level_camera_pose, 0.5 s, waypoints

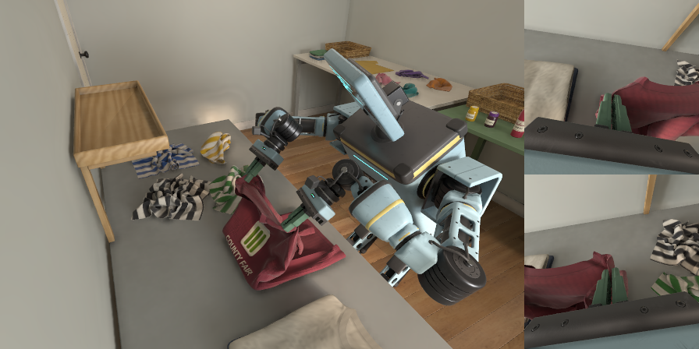R -48 573 834, -64 65 -42, -55 0 83, 4. L 68 581 617, -74 64 -21, -28 0 96, 4. Base. Camera 1611, 0 56 83, 100 0 0
R488643458436565458445500583004 L517645404426564479472500596004 B500500500

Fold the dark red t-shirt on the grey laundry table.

R488643458436565458445500583000 L517645404427565478472500596006
